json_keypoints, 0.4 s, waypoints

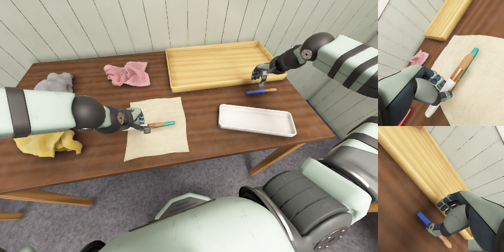R 524 -481 90, 0 0 -100, 99 -14 0, 43, tips 13 12 104, 18 67 105, 3 67 105, -11 67 102. L 458 67 67, 0 0 -100, -96 29 0, 12, tips 13 -26 105, 17 -51 105, 4 -50 105, -10 -48 102. Base. Head -18 57. Camera 120 -23 522, 52 -16 -84, -30 -95 0
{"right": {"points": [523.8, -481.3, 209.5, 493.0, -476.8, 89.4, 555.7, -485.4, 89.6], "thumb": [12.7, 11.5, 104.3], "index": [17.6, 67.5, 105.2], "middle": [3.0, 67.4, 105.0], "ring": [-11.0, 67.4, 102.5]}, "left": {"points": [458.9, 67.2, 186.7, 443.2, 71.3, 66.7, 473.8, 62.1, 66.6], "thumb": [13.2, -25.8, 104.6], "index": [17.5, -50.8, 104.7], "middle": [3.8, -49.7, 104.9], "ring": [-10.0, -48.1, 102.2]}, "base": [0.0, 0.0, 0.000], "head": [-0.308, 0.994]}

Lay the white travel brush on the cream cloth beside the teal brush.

{"right": {"points": [527.4, -539.6, 181.1, 495.8, -535.3, 61.2, 558.5, -543.2, 61.0], "thumb": [13.1, 12.4, 104.7], "index": [17.6, 67.7, 105.2], "middle": [3.0, 66.9, 105.0], "ring": [-10.9, 67.1, 102.5]}, "left": {"points": [443.9, 27.5, 163.2, 433.9, 29.6, 43.2, 453.1, 24.2, 43.2], "thumb": [12.0, -40.4, 99.9], "index": [17.6, -43.4, 102.3], "middle": [3.3, -45.4, 103.0], "ring": [-10.0, -45.1, 100.2]}}
